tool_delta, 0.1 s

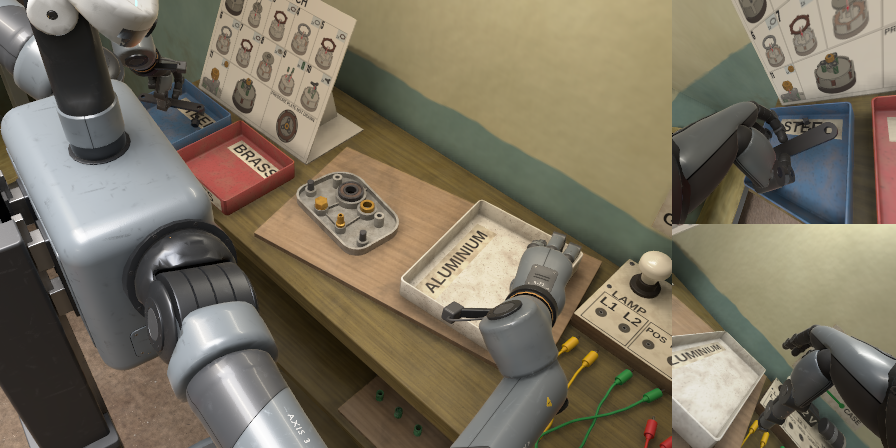R 307 773 633, 31 85 42, 37 -52 77, 96, tips 17 -13 122, 29 106 123, 6 107 125, -18 107 121. L -343 891 1220, -3 100 -5, -11 -6 -99, 7, tips 17 -29 108, 25 -61 109, 6 -45 63, -14 -42 56. Camera 969, 1 72 70, 100 -2 0

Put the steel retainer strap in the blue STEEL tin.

R500500500500500500500t500500500i500500500m500500500r500500500 L494494534500500500493t502488495i499511495m500500500r500501500
